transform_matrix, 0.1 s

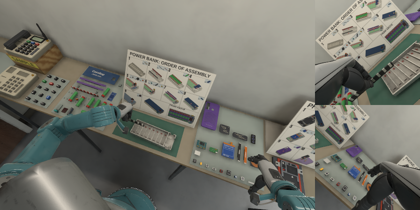R 400 -430 1007, 0 0 -100, 100 0 0, 96, tips 15 -12 123, 21 106 124, 4 106 125. L 480 119 937, -1 -3 -100, -100 5 0, 0, tips 14 -41 124, 18 -53 126, 4 -54 125. Base. Camera 202 -95 1620, 50 13 -86, 33 -94 5
right matrix: 0.001 1.000 0.002 0.400 1.000 -0.001 -0.002 -0.430 -0.002 0.002 -1.000 1.007; gripper: 0.096; thumb: 0.015 -0.012 0.123; index: 0.021 0.106 0.124; middle: 0.004 0.106 0.125
left matrix: -0.048 -0.999 -0.006 0.480 -0.998 0.048 -0.028 0.119 0.029 0.005 -1.000 0.937; gripper: 0.000; thumb: 0.014 -0.041 0.124; index: 0.018 -0.053 0.126; middle: 0.004 -0.054 0.125
base: 0.000 0.000 0.000

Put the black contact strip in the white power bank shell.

right matrix: 0.000 1.000 0.002 0.400 1.000 0.000 -0.001 -0.430 -0.001 0.002 -1.000 1.007
left matrix: -0.054 -0.999 -0.010 0.460 -0.998 0.054 -0.033 0.066 0.034 0.008 -0.999 0.928; thumb: 0.017 -0.061 0.116; index: 0.019 -0.039 0.120; middle: 0.004 -0.048 0.122
